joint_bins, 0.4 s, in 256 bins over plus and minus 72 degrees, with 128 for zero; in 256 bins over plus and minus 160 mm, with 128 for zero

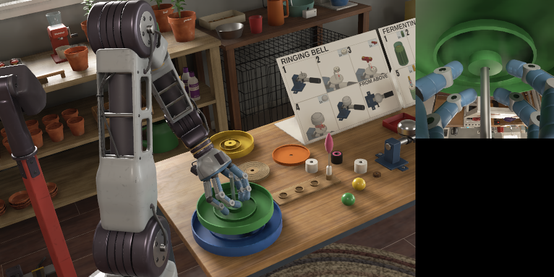R joints -25 15 135 -41 55 56, 638 4 85, 0 -60 -80, 100 1 0, 50, tips 19 -33 147, 18 33 146, -18 18 144, -18 -18 144. Torso joints 351. Base. Camera -135 -679 835, 63 62 -48, 65 -75 -12

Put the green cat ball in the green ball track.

128 125 127 130 131 125 107 128 130 128 128 126 128 128 131 129 128 126 129 128 128 128 128
